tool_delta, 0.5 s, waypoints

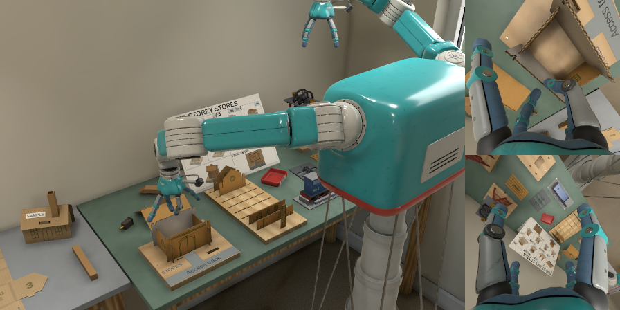R 287 393 1549, 0 100 0, -79 0 -61, 126, tips 0 -73 123, 72 0 123, 0 72 123, -72 0 123. L -202 812 1164, 0 100 0, 60 -1 -80, 11, tips 0 12 123, 89 0 114, 0 -12 123, -84 0 118. Base. Camera 931, -1 47 88, 100 2 0

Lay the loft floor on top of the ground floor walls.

R500500500 L634473476500501427511t500506500i506500495m500494500r492500494 B500500500
